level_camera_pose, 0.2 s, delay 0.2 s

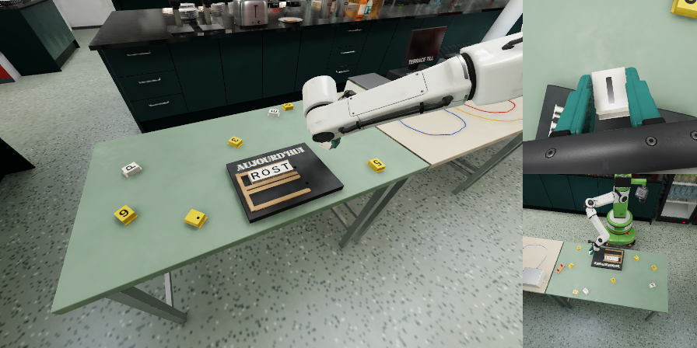R 226 391 515, 42 82 39, 69 -1 -72, 35. Base. Head -29 47. Camera 496, 0 73 68, 100 0 0
R557598379542582539569499428035 B500500500 E500500

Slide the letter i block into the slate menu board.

R546598374512583555598500479026
